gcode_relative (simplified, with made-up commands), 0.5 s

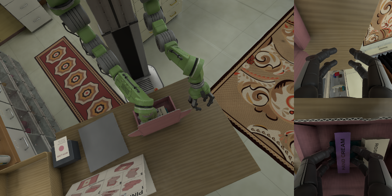R 605 -51 915, 0 0 -100, 2 100 0, 42, tips 18 -29 146, 18 28 146, -18 29 146, -18 -29 146. L 664 226 1007, 40 14 -91, -1 99 14, 30, tips 18 23 147, 18 -23 146, -18 -23 146, -18 23 147. Base. Camera 837 -42 1771, -39 2 -92, 37 92 -13

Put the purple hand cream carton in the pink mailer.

T1 G91 G1 X-0.3 Y-0.4 Z17.2 A-0.1 B-0.2 C0.0 S46.1
T1 M100 (index) 0.0 1.3 1.0
